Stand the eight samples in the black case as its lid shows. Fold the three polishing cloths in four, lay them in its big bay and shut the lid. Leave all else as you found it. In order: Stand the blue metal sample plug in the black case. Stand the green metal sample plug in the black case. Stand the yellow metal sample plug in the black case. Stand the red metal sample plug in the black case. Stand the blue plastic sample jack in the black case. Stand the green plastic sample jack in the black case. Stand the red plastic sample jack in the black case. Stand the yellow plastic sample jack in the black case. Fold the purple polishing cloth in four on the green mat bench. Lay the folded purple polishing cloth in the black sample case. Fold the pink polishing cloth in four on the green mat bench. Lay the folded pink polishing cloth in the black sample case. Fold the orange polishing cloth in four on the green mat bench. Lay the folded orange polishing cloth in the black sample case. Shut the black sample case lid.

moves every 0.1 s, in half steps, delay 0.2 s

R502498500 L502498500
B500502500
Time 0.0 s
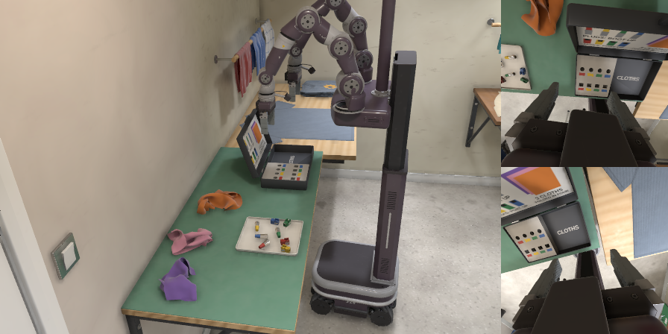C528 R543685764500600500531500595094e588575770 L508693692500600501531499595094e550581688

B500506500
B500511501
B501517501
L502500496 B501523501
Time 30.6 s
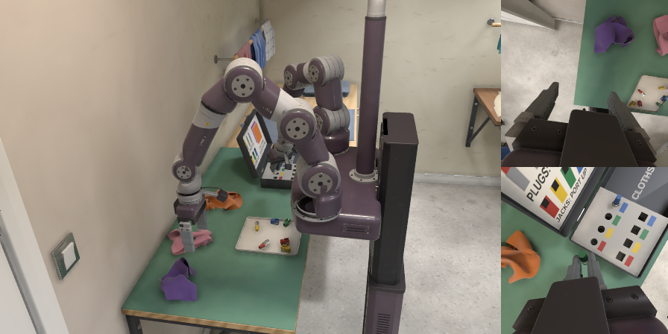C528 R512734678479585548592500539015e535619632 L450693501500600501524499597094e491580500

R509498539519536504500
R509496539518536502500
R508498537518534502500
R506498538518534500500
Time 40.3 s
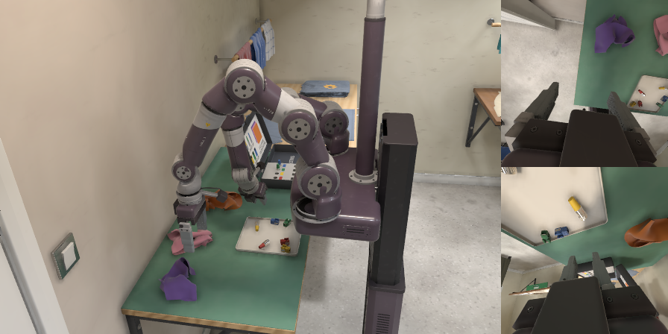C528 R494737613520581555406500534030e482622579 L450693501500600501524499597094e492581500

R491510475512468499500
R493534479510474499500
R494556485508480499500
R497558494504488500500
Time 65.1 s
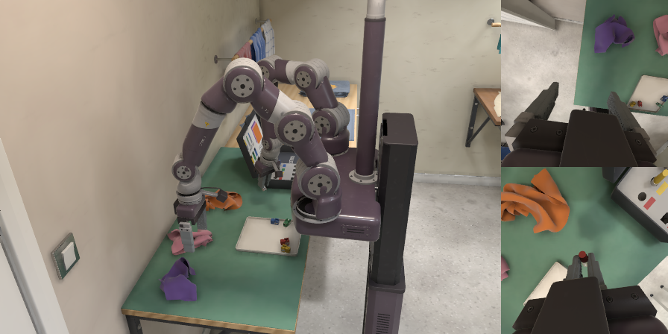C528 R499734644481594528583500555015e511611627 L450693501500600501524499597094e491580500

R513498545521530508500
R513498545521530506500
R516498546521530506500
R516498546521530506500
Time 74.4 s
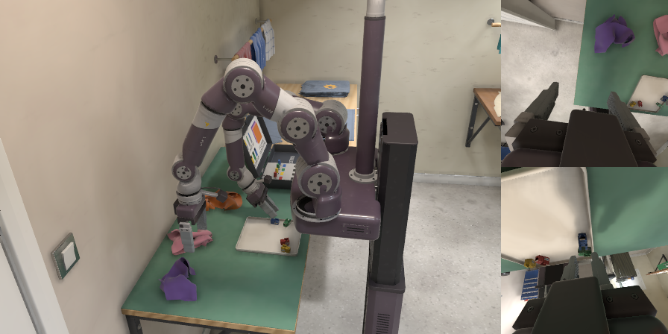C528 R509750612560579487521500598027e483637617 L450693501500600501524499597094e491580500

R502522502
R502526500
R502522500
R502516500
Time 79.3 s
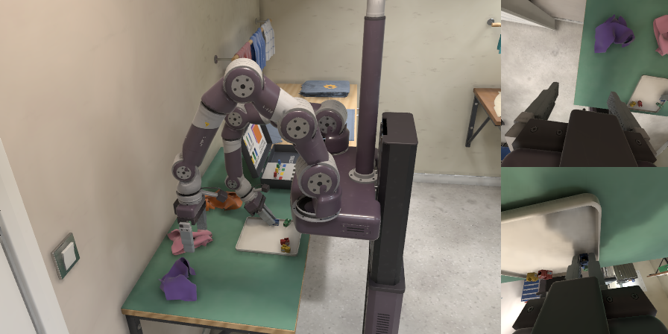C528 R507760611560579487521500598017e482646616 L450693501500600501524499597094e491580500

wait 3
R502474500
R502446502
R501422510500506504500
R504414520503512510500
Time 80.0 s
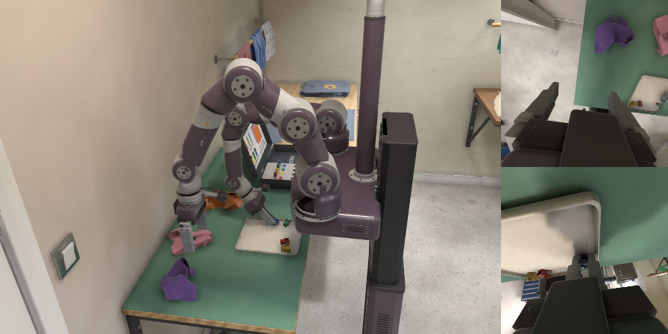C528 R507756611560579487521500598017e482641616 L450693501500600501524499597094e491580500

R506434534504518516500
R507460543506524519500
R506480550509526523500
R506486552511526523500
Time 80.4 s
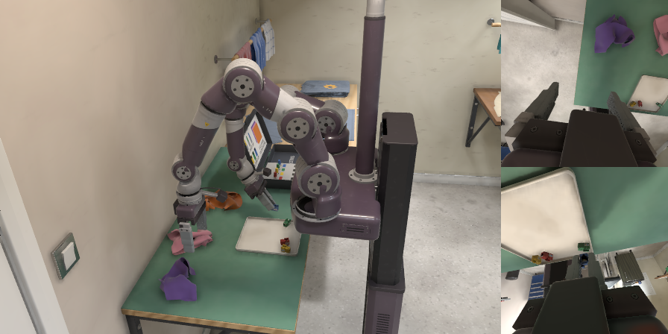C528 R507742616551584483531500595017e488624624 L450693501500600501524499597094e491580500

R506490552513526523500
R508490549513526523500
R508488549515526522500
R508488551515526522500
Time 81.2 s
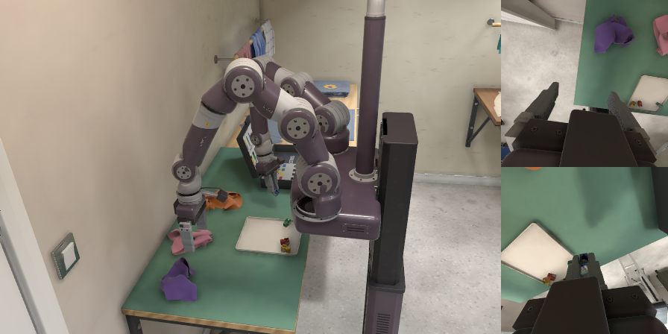C528 R510737638514598488565500576017e507612642 L450693501500600501524499597094e491580500

R510490553520526518500
R513490555520526516500
R515492555522526516500
R516492552522526514500
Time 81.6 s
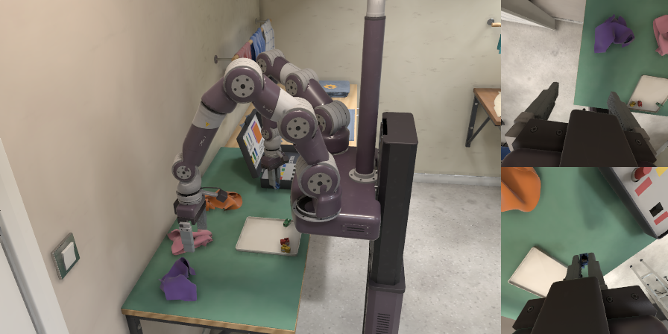C528 R512736650500600500578500563017e516609647 L450693501500600501524499597094e491580500

R518494554524526513500
R520494554523526511500
R520496554525526511500
R522494554525526509500
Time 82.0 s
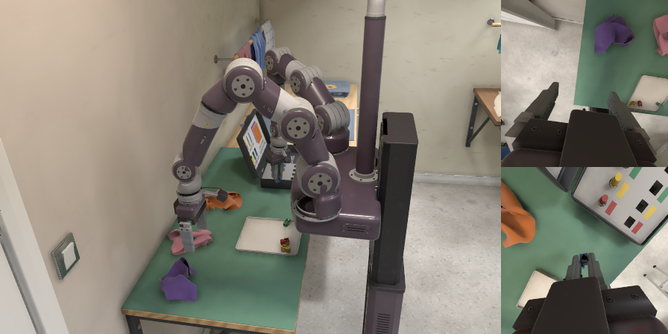C528 R515735661491598516588500547017e522609651 L450693501500600501524499597094e491580500

R524496553525526509500
R524496553527526507500
R526498553527526507500
R528498551527526505500
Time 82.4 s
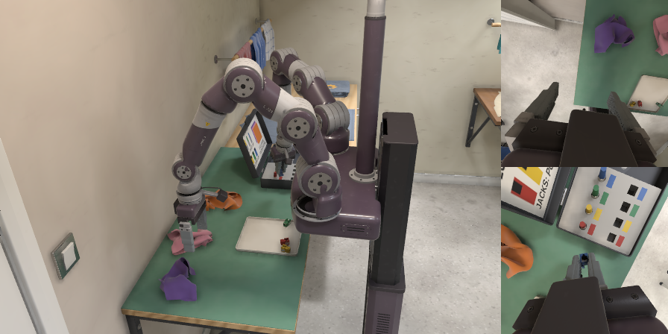C528 R519734673489593535596501529017e526612654 L450693501500600501524499597094e491580500

R528496553529526503500
R530498551529526503500
R532498551528526501500
R532498551528526499500
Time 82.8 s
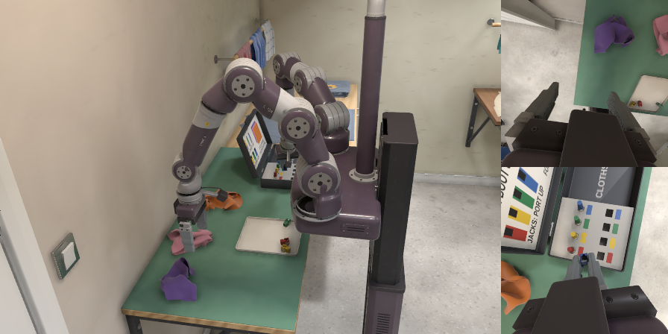C528 R526734686495583556600500509017e527618657 L450693501500600501524499597094e491580500

R532498553528526499500
R534500550528526497500
R534506552526524497500
R533518555522522495500
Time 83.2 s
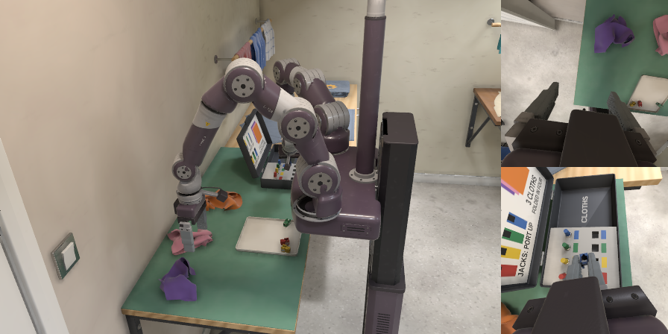C528 R531734696505572569600500493017e527625659 L450693501500600501524499597094e491580500

R526534553516514496500
R518544548510508499500
R510542535
R505532524
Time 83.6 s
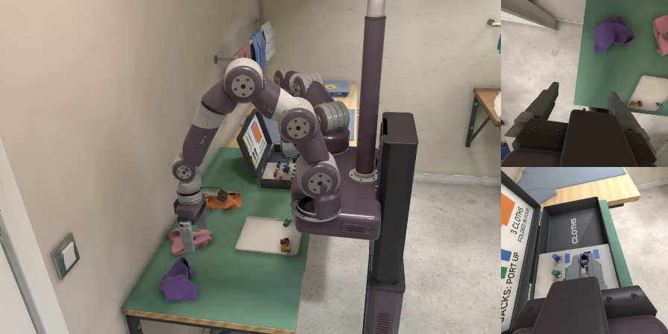C528 R538739708516562577598500479017e529636663 L450693501500600501524499597094e491580500

R503518510
hold
hold
hold
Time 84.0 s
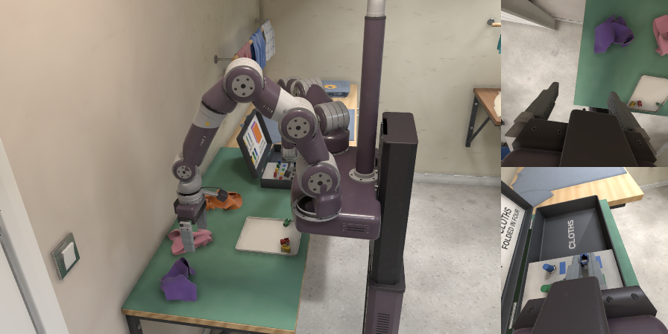C528 R539745713517561577598500479017e531641664 L450693501500600501524499597094e491580500

R500498498
hold
R500498498
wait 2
R502500498
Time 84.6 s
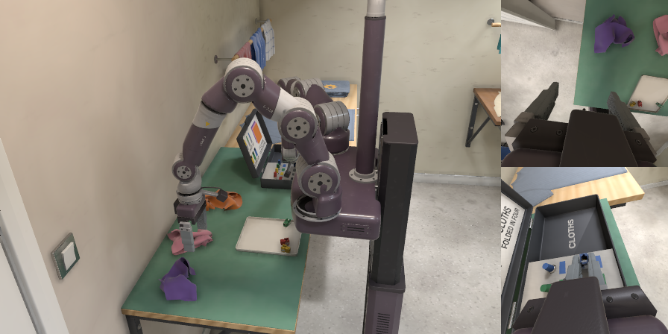C528 R538745713517561577598500479017e530641664 L450693501500600501524499597094e491580500

R504502500
hold
R502500500
R502504498
R502508498
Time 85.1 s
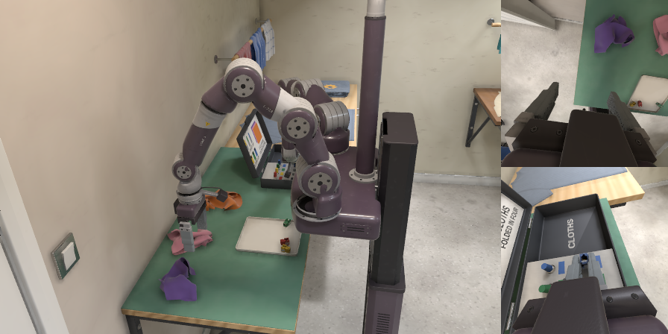C528 R539746713517561577598500479017e531642664 L450693501500600501524499597094e491580500

R502510498
R502510498
hold
hold
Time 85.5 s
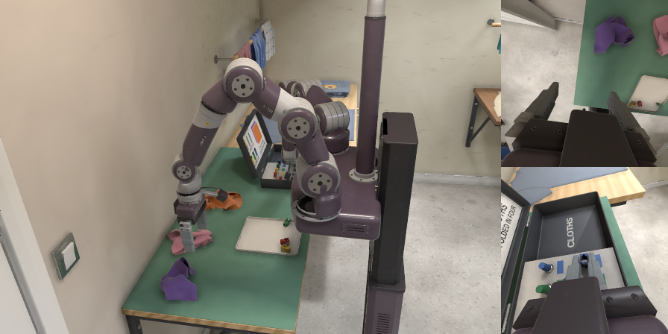C528 R539748713517561577598500479017e531644664 L450693501500600501524499597094e491580500

hold
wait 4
R502496498500500500513
hold
hold
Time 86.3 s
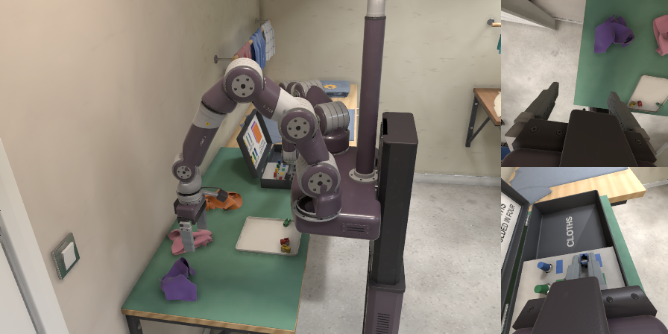C528 R539748713517561577598500479030e531644664 L450693501500600501524499597094e491580500

R502498498
hold
hold
R498476486
R494452470498498500500
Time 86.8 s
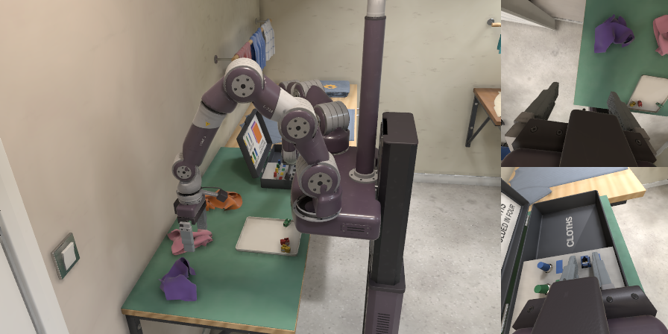C528 R539748713517562577598500479030e531644664 L450693501500600501524499597094e491580500

R491436455494492501500
R487434445490486501500
R485454445486478504500
R486478449482472504500
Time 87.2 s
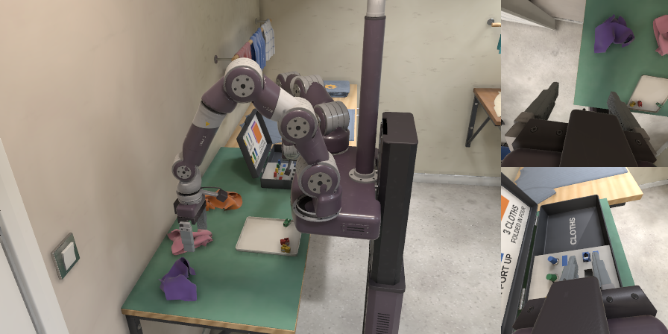C528 R537737705512564575599500484030e530631662 L450693501500600501524499597094e491580500

R486492453478470505500
R487496455478468503500
R486498453478468501500
R488498453478468501500
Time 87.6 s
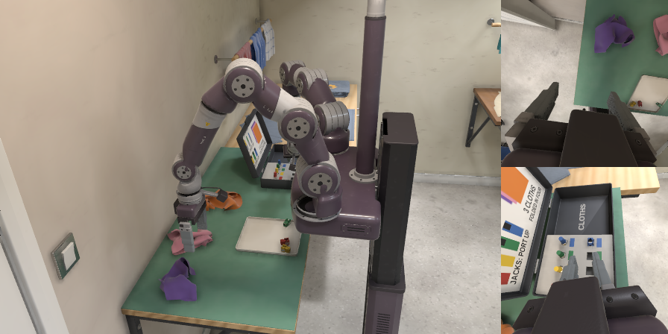C528 R534734695496574567600501504030e535623661 L450693501500600501524499597094e491580500

R490496453478468501500
R490496453478468499500
R490496453479468496500
R490498453479468494500
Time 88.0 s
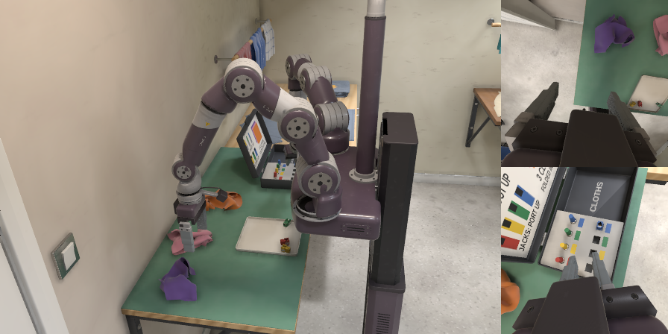C528 R531734686484584552596503526030e540617661 L450693501500600501524499597094e491580500

R490498453479470494500
R492498453479470492500
R492496453481468492500
R492498453481468492500
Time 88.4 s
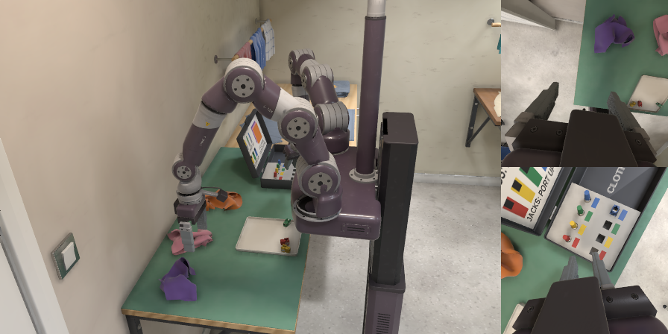C528 R529734677478591536589503546030e541613659 L450693501500600501524499597094e491580500

R494498452481468490500
R496498452482468488500
R494498452484468488500
R494498452484470486500
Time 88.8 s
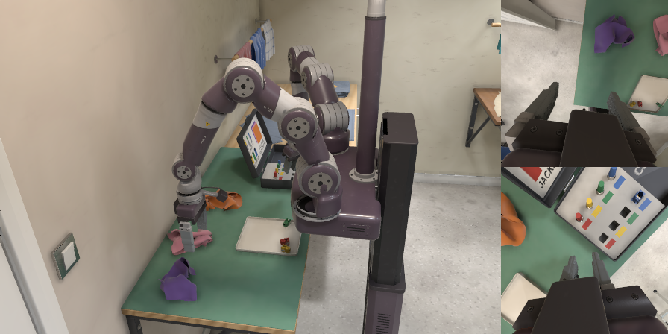C528 R528734667479596519576504565030e540609658 L450693501500600501524499597094e491580500

R497498454484470486500
R497498456486468486500
R497498456488468485500
R499498454488470483500
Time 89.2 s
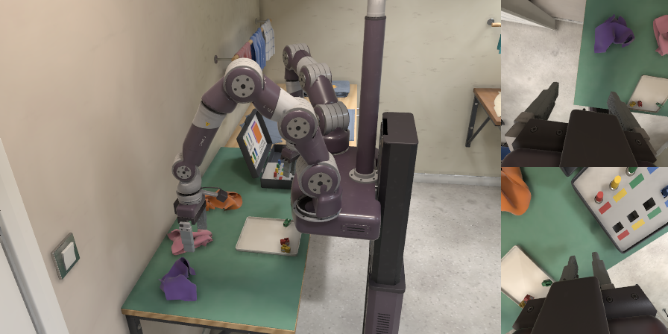C528 R527734658487599505560504580030e535608655 L450693501500600501524499597094e491580500

R499500456490470483500
R499500458492468483500
R499500460492470483500
R500500462492472485500
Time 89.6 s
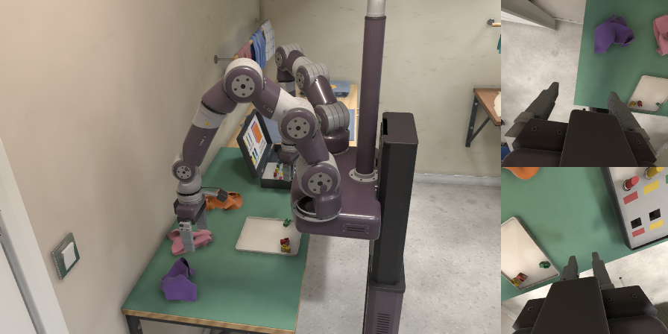C528 R526734649499600496541504591030e527607651 L450693501500600501524499597094e491580500

R501500460494472485500
R501500460496470482500
R501500460496468480500
R500502462498468480500
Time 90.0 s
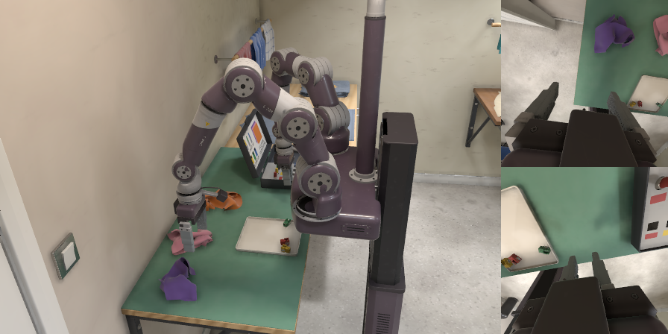C528 R525734642512599493522504597030e524609638 L450693501500600501524499597094e491580500

R500502462498468482500
R500502462500470482500
R502500464502470484500
R502502464502468484500
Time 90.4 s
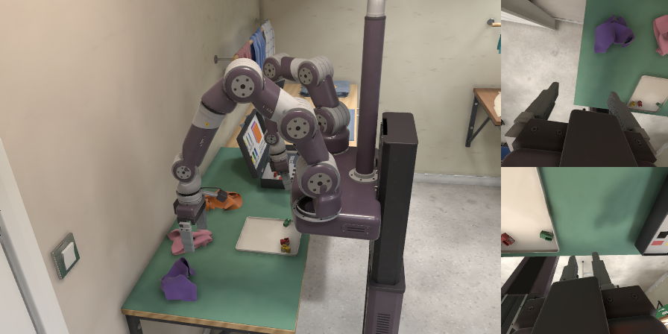C528 R525735634527596497500503600030e516611629 L450693501500600501524499597094e491580500

R500502464502468484500
R498502466502468484500
R498502468504468483500
R496504468506468485500
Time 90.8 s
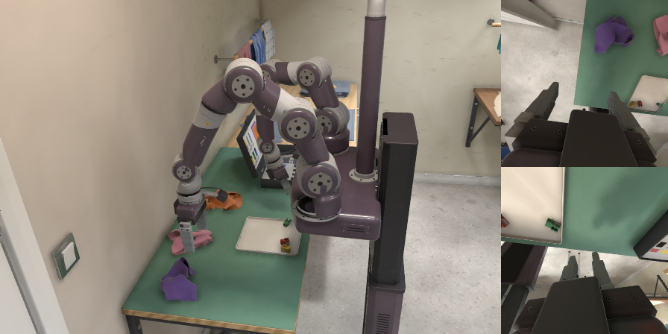C528 R524735626538592507477502597030e509614618 L450693501500600501524499597094e491580500

R496504466506468485500
R498502466506468485500
R496502468507466487500
R496504470509466489500
